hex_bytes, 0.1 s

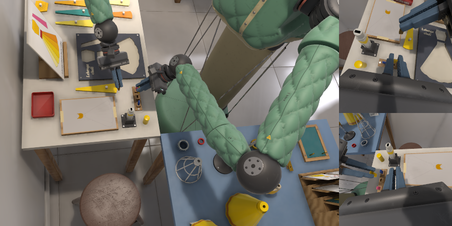R 21 1032 585, 31 64 -70, -91 1 -41, 5. L 106 1056 595, -65 75 -11, -17 0 99, 11. Camera 1171, 20 89 41, 98 -22 0

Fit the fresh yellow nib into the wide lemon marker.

800800800800800800FF98B77537A3800800800FFF
